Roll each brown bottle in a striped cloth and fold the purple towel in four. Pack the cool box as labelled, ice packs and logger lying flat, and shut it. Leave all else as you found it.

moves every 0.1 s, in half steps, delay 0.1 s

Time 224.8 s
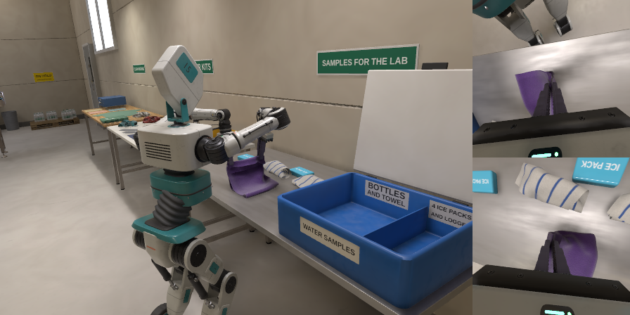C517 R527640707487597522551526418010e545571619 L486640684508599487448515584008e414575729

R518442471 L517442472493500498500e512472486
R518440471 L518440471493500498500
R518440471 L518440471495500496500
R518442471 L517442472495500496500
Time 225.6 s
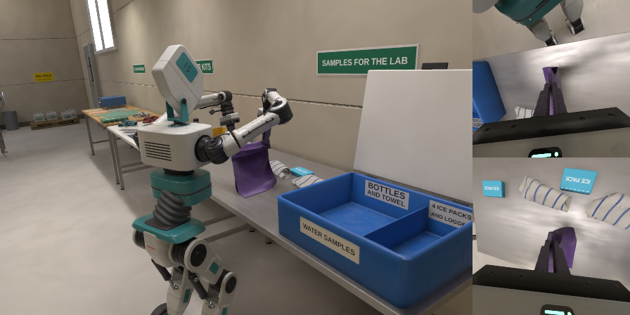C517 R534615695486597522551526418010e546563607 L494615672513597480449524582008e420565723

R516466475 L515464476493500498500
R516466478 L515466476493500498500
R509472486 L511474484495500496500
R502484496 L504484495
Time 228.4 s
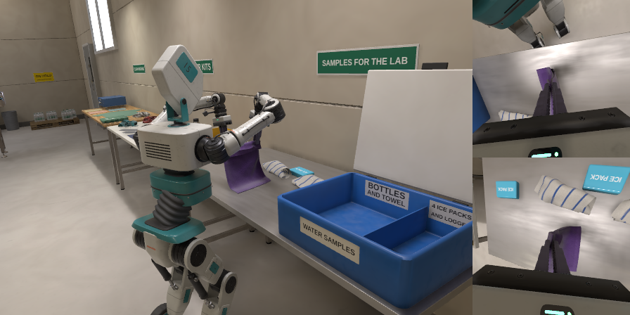C517 R522621715483595526551531419010e540564623 L481621692509598485448517583008e407569730

R484530519 L488530514501498502500
R481538524501496502500 L486538518501496502500e480512510
R479540528501496502500 L483542520501496502500
R478540527503496500500 L483540520501496502500
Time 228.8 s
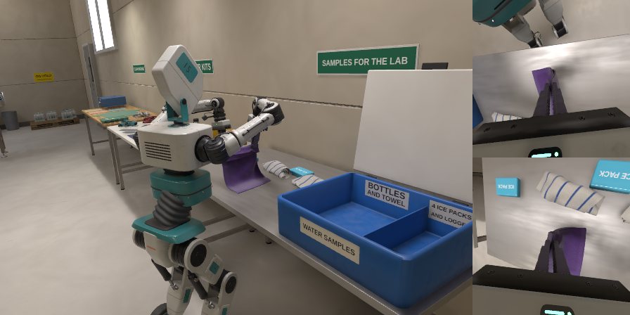C517 R518628719482595526552532421009e539567626 L479628695509599487445516582008e404571732

R478540527503496500500 L484540519501496502500
R479542526503496500500 L483540518503496500500
R483542523503496500500 L486540515503496500500
R486540518500496500500e490514520 L490540510501496502500
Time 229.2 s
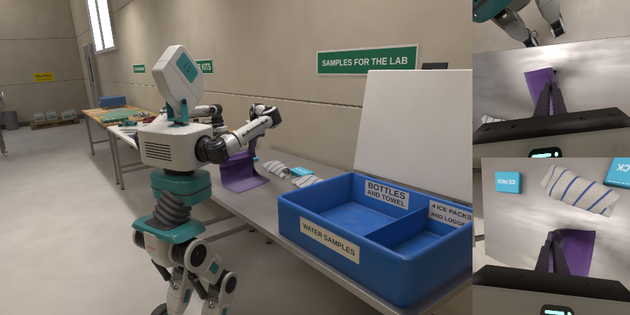C517 R514637725481594527554533423009e537572632 L475637699509599488443515581008e400575735

R495540506499494498500 L497542500498494501500
R500540497498494497500 L504542492499494498500
R509540486494496495500 L513540480498496497500
R516536478490496493500 L519536473496496498500
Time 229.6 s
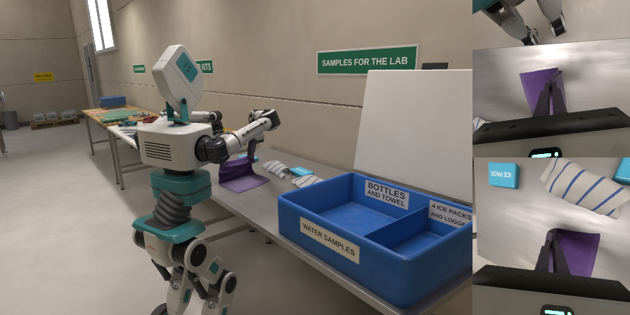C517 R513646726482595525558531424009e536575635 L475646699510599488440516579008e399580736

R521530472487494490500 L523530467496496498500
R526524468485496486500 L528522464495494496500
R528518464482496486500 L530518460494496495500
R531516464481496484500 L533516460494496495500e527506492
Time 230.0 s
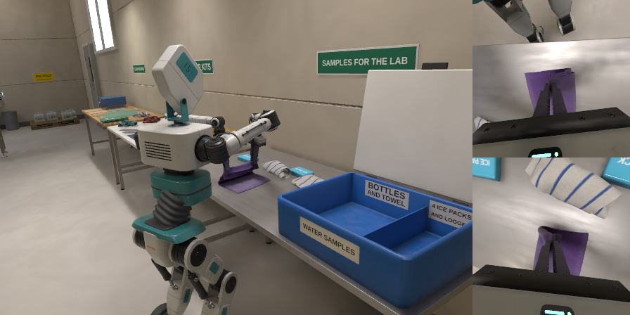C517 R518652720489598514562518423009e536576636 L481652691512598484438520576008e404584735

R532516463481498484500 L534516459495496496500
R532514463481498482500 L533516460496498495500
R532516463481498482500 L531516459496500495500
R528516464480500483500 L530516460495500496500
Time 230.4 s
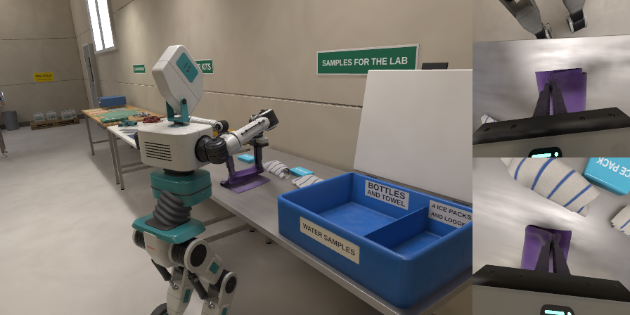C517 R524656711500600500565500424009e534575638 L488656682516597481438524574008e411585733

R524514469482500486500 L526512468
R519510478486500488500 L519510476498498497500
R512506486491500492500 L512506483
R507504492495500494500 L507504492
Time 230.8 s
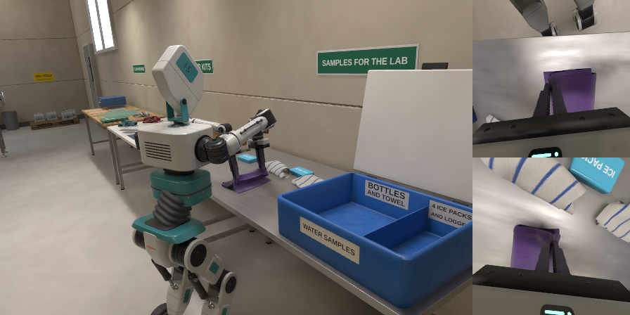C517 R529658705510599488564485424009e531575640 L493659676518596480438527573008e418588730

L503500498
hold
hold
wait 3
R500508500497500500500 L505508494
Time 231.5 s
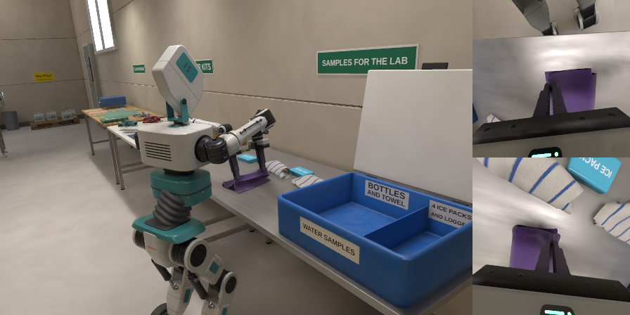C517 R530659705512598487563483425009e531575641 L494659675518596479438527573008e419588730

R498518501496500498500 L509518488
R498522504 L510522490502500503500
R498520507 L505522496504500505500
R494522509504500502500 L498522501508500507500
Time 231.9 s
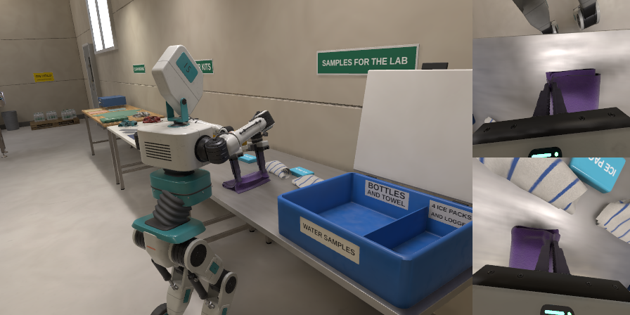C517 R529663706512598485563481425009e529578643 L495663673516597481437525574008e422590728

R491524512509500506500 L493524508512500509500
R491524512512500509500 L491524512514500512500
R492524513513500510500 L490524513516500515500
R492522513513500510500 L491522512516500515500
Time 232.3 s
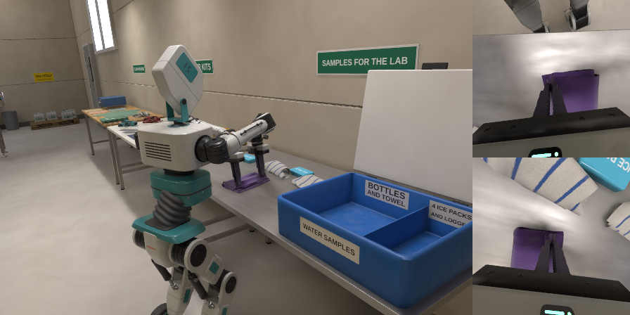C517 R528667708508599491564489424008e531580642 L494667675509599489436514576007e426589725

R494518509512500509500 L493518508514500512500
R498514507508500507500 L495514504509500508500
R498512504 L495510504
L497508502502500503500
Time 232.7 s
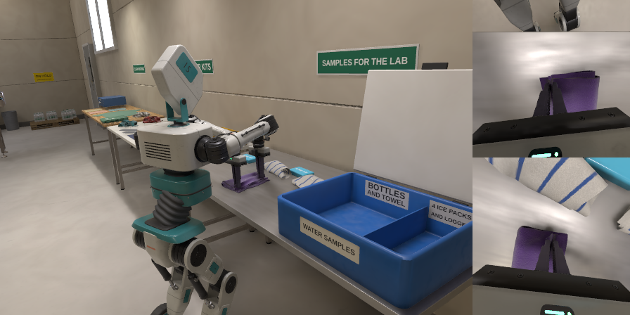C517 R526670709502600497565497424008e534582639 L493670676502600498436503576007e432588721

R500510503503500500500
hold
hold
R501510502501500502534 L498506501498500501535
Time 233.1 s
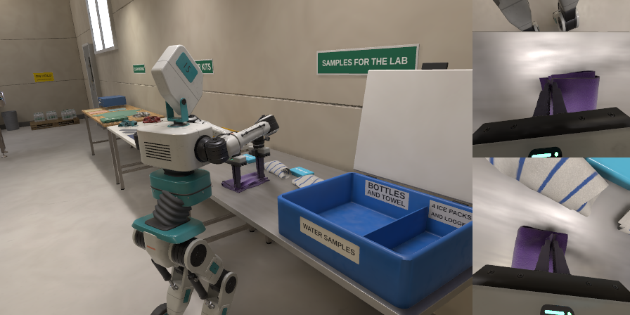C517 R526670709502600498565497424008e535582639 L493670677502600499435502576007e432588720

hold
R501510502502500503500 L499508498501500502500
L500506497502500503500
L502502499
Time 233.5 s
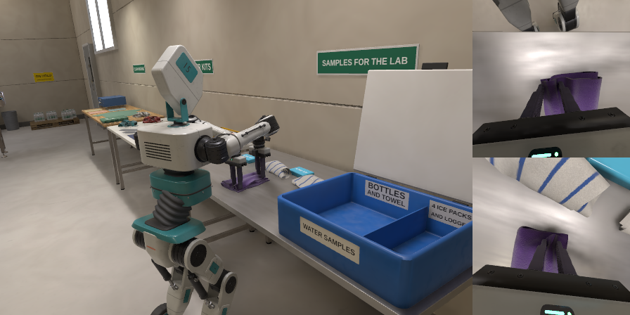C517 R527670709501600499565499424036e535582639 L493671677501600499435501576042e432588720

hold
L502502499
R500504500501500502500
hold
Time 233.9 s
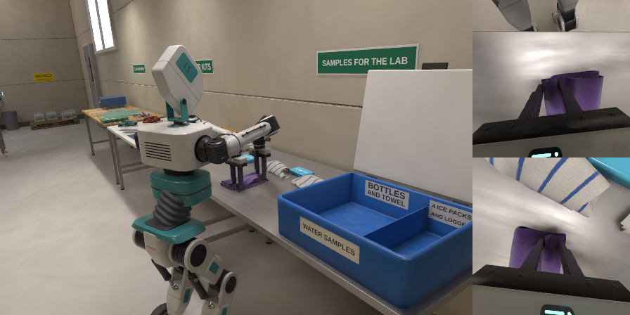C517 R527670709500600499565499424042e535582638 L493671676500600500435500576043e433588719

hold
hold
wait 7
R499484498 L498482501
R500464500e496474498 L497462502
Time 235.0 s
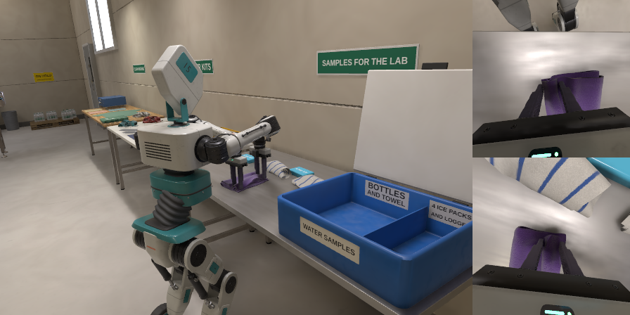C517 R527670709500600500565500424042e536582638 L493671676500600500435500576043e433588719

R498448501 L493444508
R494440502499500498500 L486436518500496500500
R490450503 L474440532500492500500
R486468505498500497500 L464452545501490502500
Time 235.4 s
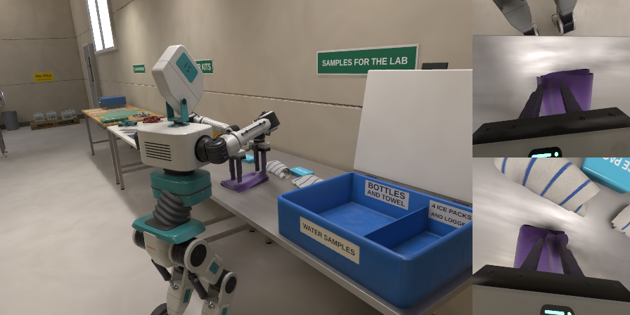C517 R526660710500600500565500424042e535576637 L491660678500600500434500576042e430582721

R485484506496500498500 L455466557501486502500e441472532
R482492506496500498500 L450474563500484500500
R484496505 L447474565498484501500
R484496505498498497500 L447474565498484501500
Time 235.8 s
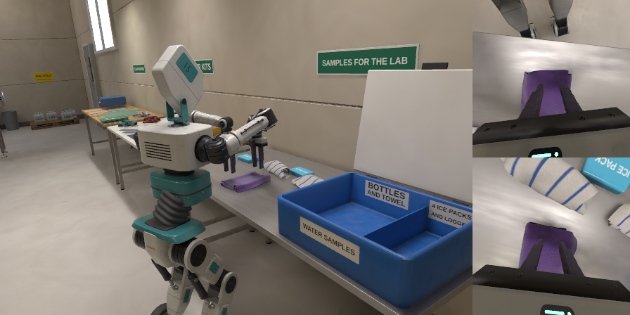C517 R523656711502600498565497424042e532574639 L482652690501600500427500569042e417577728

R484496505498498497500 L447476565501484502500
R482496506498498497500 L447476565501484502500
R481496504496500498500 L450476566500484500500
R477496503496500498500 L451476567500482500500
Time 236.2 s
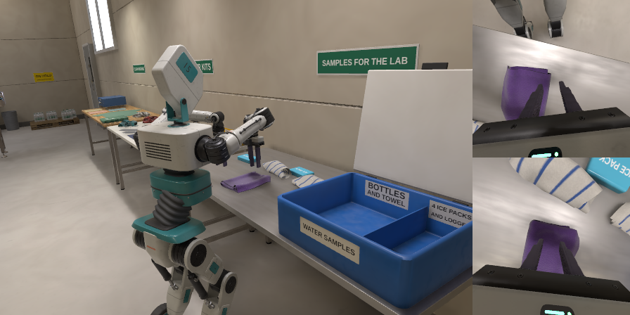C517 R519655712504600496566494425042e529573642 L471646704500600500420500559042e401575734

R473498501495498496500 L453478571501478502500e439490506
R472498499496498495500 L458480574500474503500
R469500496496500495500 L461480575500472503500
R468500494494500495500 L461482577501472502500
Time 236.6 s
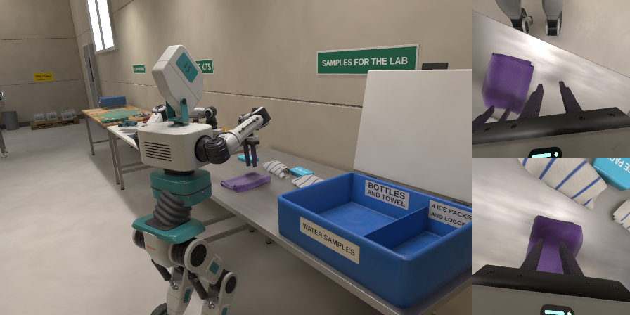C517 R513654712507600493566490425042e525573645 L461641720500600500411500545042e387574736

R466502495494500495500 L461482577503472500500
R465500497494498495500 L462482579500472500500
R466500495494498495500 L464480578500472500500
R468500497495500496500 L464482575501472502500e472494496
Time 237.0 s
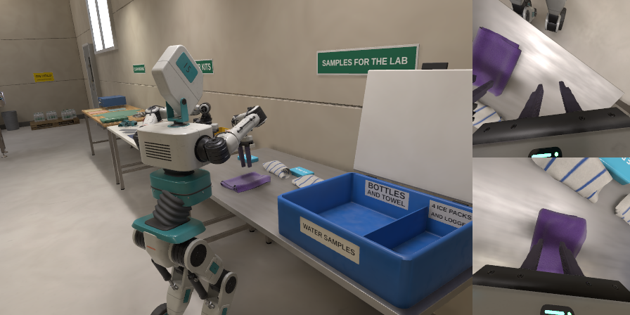C517 R506654711511599488566484426042e520572649 L452637737500600500403500525042e377575737

R474500495495500496500 L469486561503476500500
R480500497 L477488545502482499500
R487502500499500498500 L485492529500490500500
R494500499499500498500 L495496516501496502500
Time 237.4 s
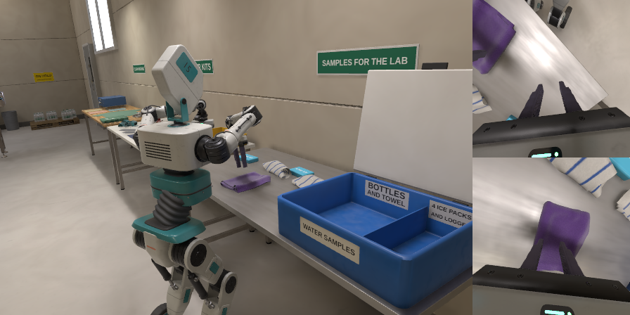C517 R500654711514598485566480427042e516572652 L445633751501600500400501507042e372575736

R499500498 L499498506501498502500
hold
L500500500
hold
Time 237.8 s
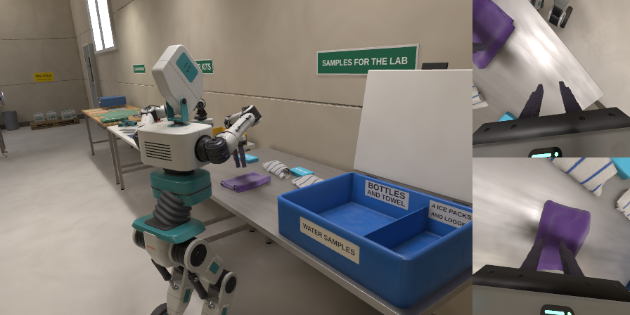C517 R499654710514598484565479427042e515572652 L445633753500600500400500505042e372574736

R498502501500500500521
R495514504501504502500
R492530506501508502500
R490544510501512502500
R490552513501514502500
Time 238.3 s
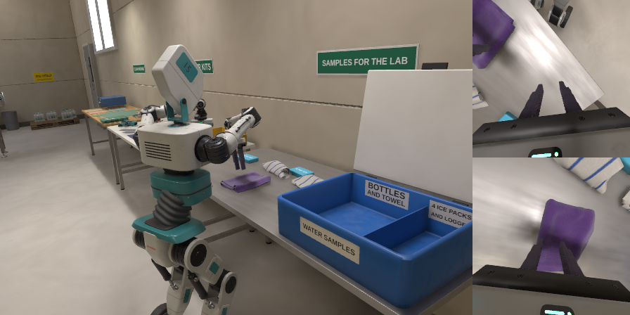C517 R498658711513598484563480425042e515574653 L445633753500600500400500505042e372574736

R493550508501510502500
R495544504502506499500
R498536501502504499500
R502530499
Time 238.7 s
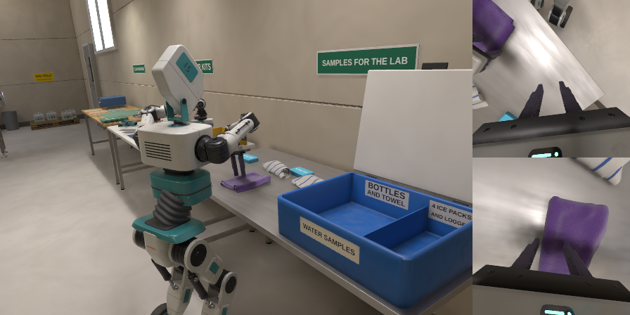C517 R497669713511598484557480420063e513580656 L445633753500600500400500505042e372574736

R503522498
R502514499
R502508499500502500500
hold
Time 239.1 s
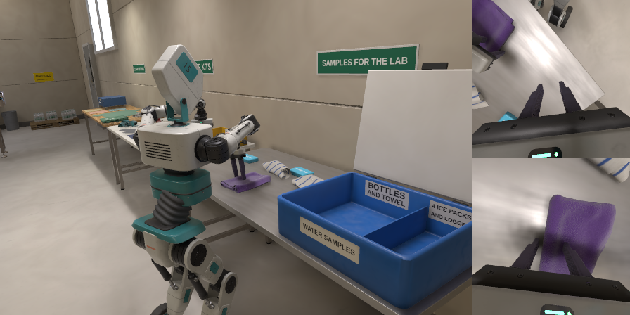C517 R497673713511598484557481420063e513583656 L445633753500600500400500505042e372574736

R500504500
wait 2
R504502492499500498494
R509500486
R514500482496500498500
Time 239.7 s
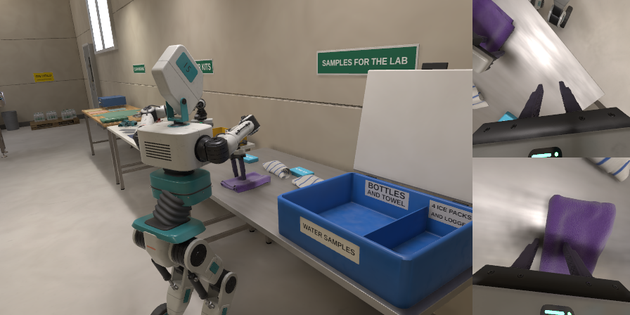C517 R497673712512598484556480420064e513583656 L445633753500600500400500505042e372574736

R514498485496500498500
R506500491497498500494
R502500496
R500500500500500500494
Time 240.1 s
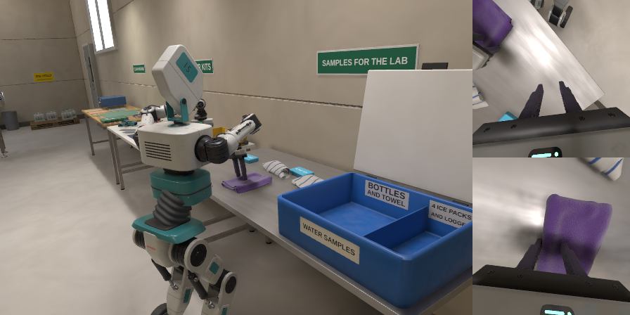C517 R500673709513597482556478420051e515582655 L445633753500600500400500505042e372574736

hold
R500502500500500500494
R500502500
R500502500500500500494
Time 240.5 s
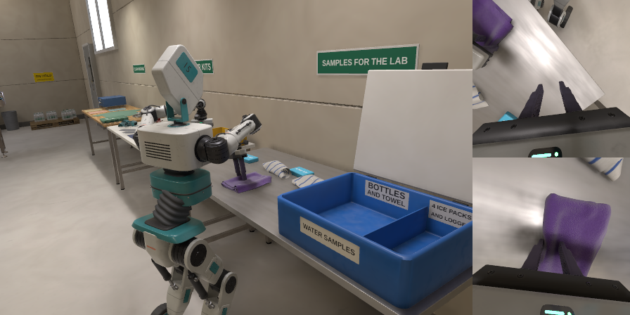C517 R500673709513597481556477420040e515582655 L445633753500600500400500505042e372574736

hold
R500502500500500500494
hold
R498502501500500500494
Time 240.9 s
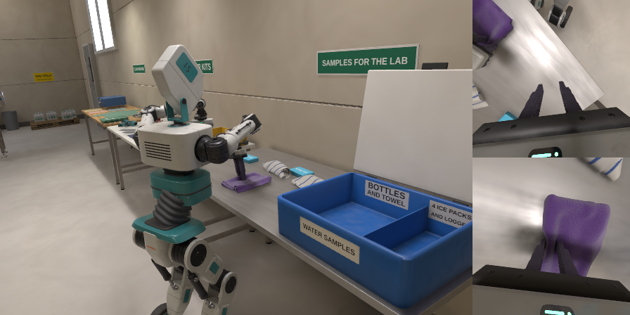C517 R500673709513597481556477420030e515582655 L445633753500600500400500505042e372574736

hold
R500502500500500500494
hold
R500504500500500500494
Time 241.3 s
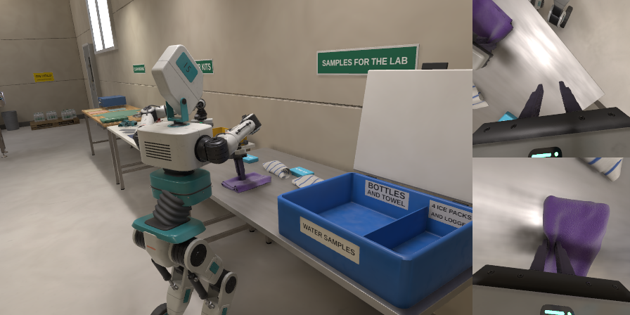C517 R500672709513597481556477420021e515582655 L445633753500600500400500505042e372574736

hold
R499504498500500500494
R500502497500500500492
R502494496501500502493
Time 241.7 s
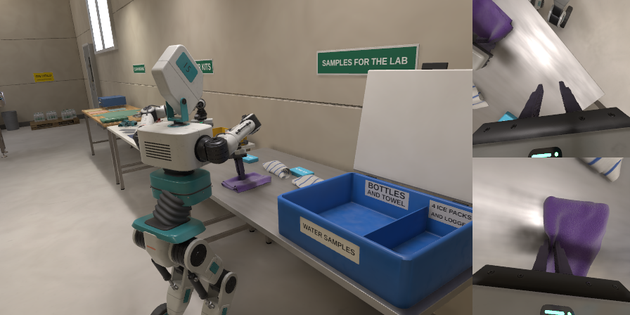C517 R500672709514597481556477420015e514582655 L445633753500600500400500505042e372574736

R501482494500500503494
R504466492498498501494
R509450488500498500495
R509444486500498500495
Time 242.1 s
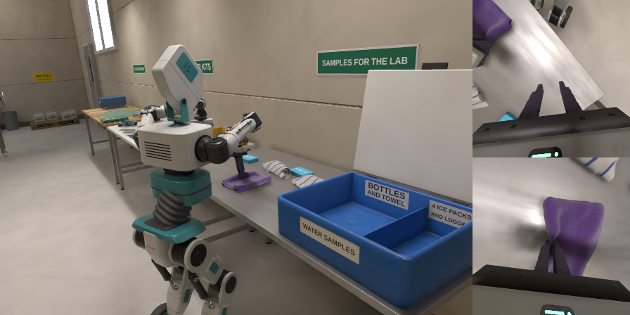C517 R500668708513597481556477421010e516579654 L445633753500600500400500505042e372575736

R511444482500498500500
R515442476500496500500
R518440474500494500500
R520440470498492501500e519456466
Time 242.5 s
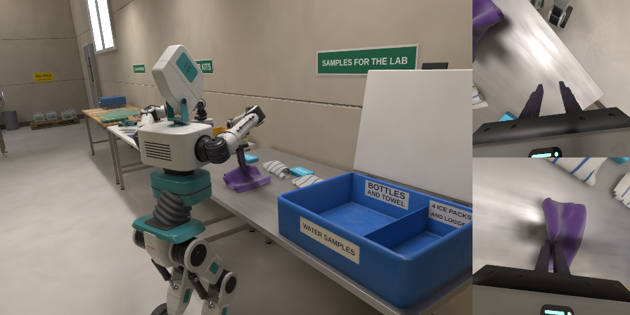C517 R503656704513598483558478422010e521571648 L445633753500600500400500505042e372574736

R520440467498490501500
R523440465500488500500
R525442461500488500500
R527442459498486501500
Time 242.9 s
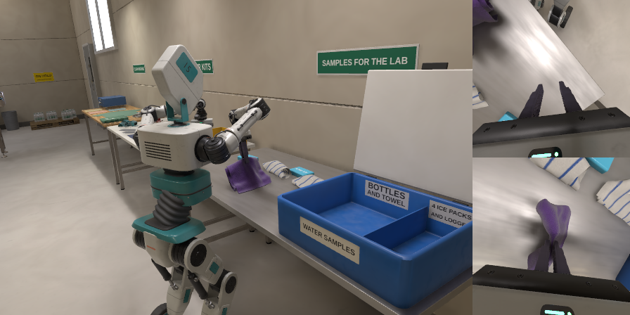C517 R507642697514598484564479426010e526561639 L445633753500600500400500505042e372575736

R530444457498482501500
R532446453498480501500
R534446449501478502500
R536448448501476502500
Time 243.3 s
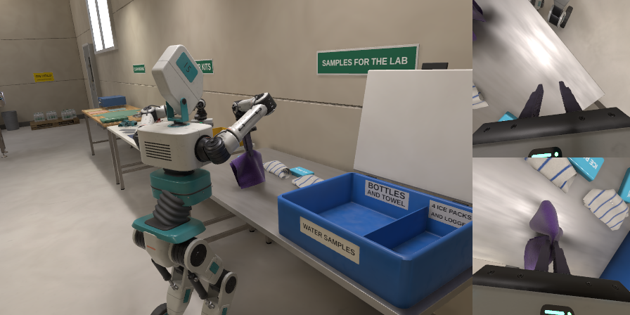C517 R514630688515598487572480434010e532555628 L445633753500600500400500505042e372575736

R536448448498474501500
R537448447498474501500
R537448447498474501500
R537450447498474501500
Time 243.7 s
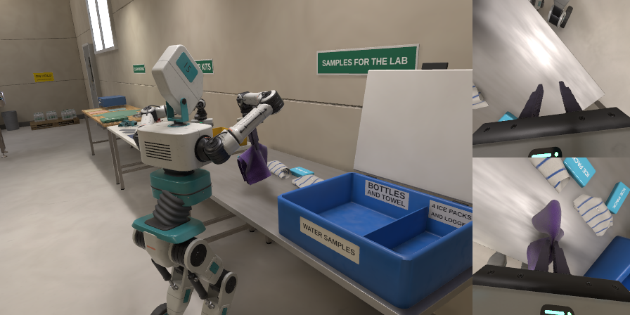C517 R522619676516598491584481449009e538552612 L445633753500600500400500505042e372575736

R537450447498474501500
R537450447500474500500e510496434
R536450448500476500500e506496438
R527458457498480501500e500492450
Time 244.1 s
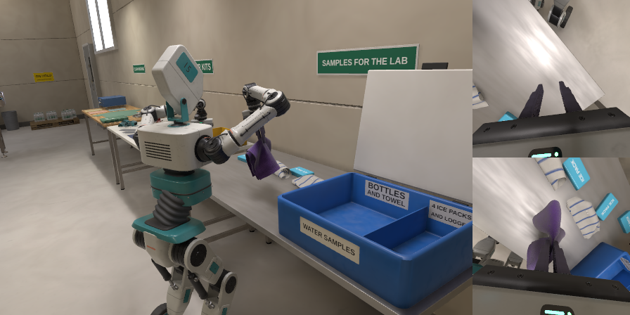C517 R530608664517598494592482466009e542552597 L445633753500600500400500505042e372575736

R520470470498484501500e495488464
R514482482498490501500e496492478
R507490490500494500500
hold
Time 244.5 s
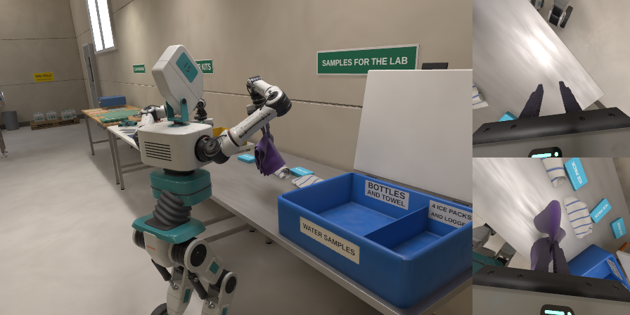C517 R535601657517599496596483477009e542550588 L445633753500600500400500505042e372575736

R502498499499498498500
hold
hold
hold
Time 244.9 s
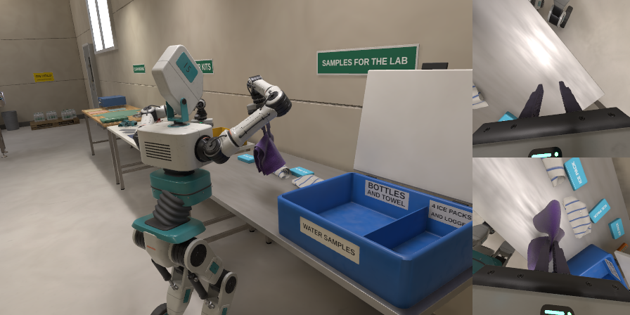C517 R535600656517598496596482478009e542550588 L445633753500600500400500505042e372575736

hold
hold
hold
hold
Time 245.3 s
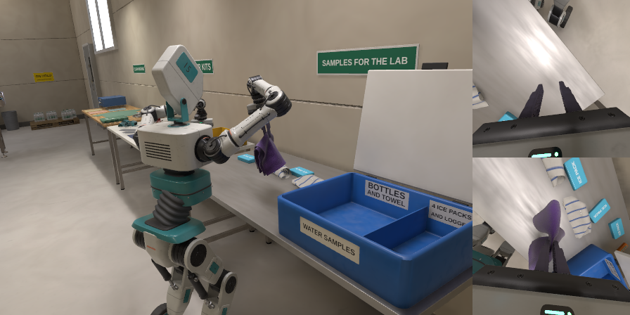C517 R535600656517598496596482478009e542550588 L445633753500600500400500505042e372575736

hold
hold
hold
hold
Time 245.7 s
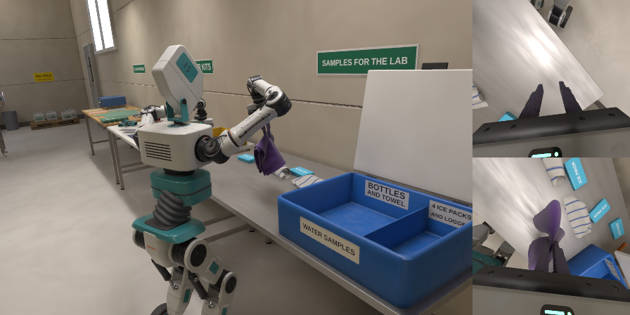C517 R535600656517598496596482478009e542550588 L445633753500600500400500505042e372575736

hold
hold
hold
hold
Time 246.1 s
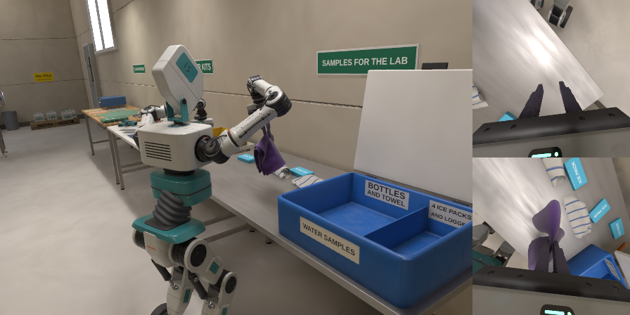C517 R535600656517598496596482478009e542550588 L445633753500600500400500505042e372575736

hold
hold
hold
hold
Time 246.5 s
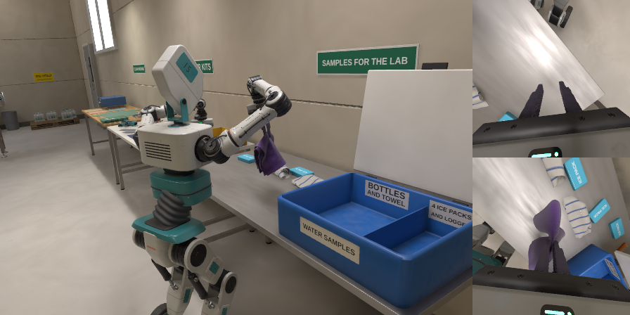C517 R535600656517598496596482478009e542550588 L445633753500600500400500505042e372575736

hold
hold
hold
hold
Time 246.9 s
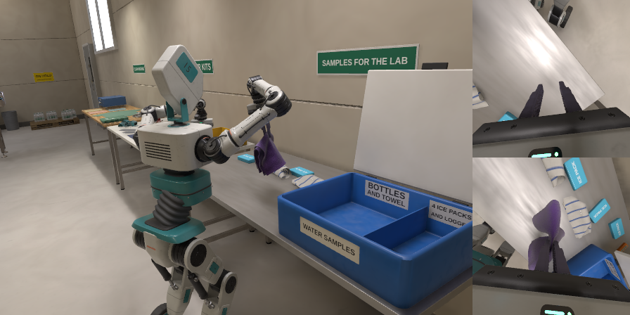C517 R535600656517598496596482478009e542550588 L445633753500600500400500505042e372575736

hold
hold
hold
hold
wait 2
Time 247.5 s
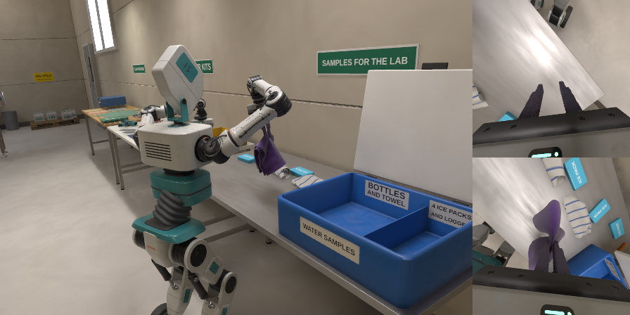C517 R535600656517598496596482478009e542550588 L445633753500600500400500505042e372575736

E491497
E469489
E437478
E403466
